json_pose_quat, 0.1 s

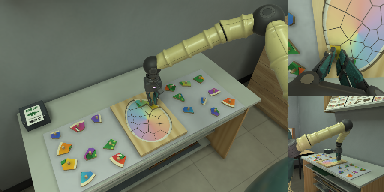R 769 -228 68, 0 0 -100, 55 83 0, 15. Camera 215 369 944, 50 -48 -72, -71 -70 -2
{"arm": {"position": [0.769, -0.228, 0.068], "rotation": [0.001, -0.289, -0.957, 0.002], "gripper": 0.015}}

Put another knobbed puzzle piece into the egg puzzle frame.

{"arm": {"position": [0.767, -0.207, 0.081], "gripper": 0.024}}
